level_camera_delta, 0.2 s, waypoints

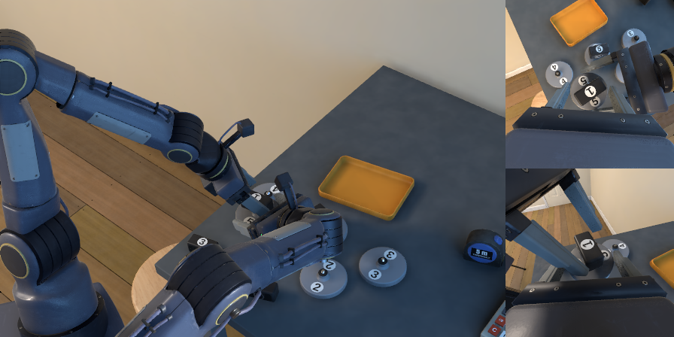R -115 1194 1082, -52 48 71, 80 0 59, 89. L -119 1154 1087, 47 87 15, 31 0 -95, 74. Camera 2162, -8 70 71, 99 11 0

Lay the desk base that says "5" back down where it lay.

R500499500500500500484 L500497501500529500500
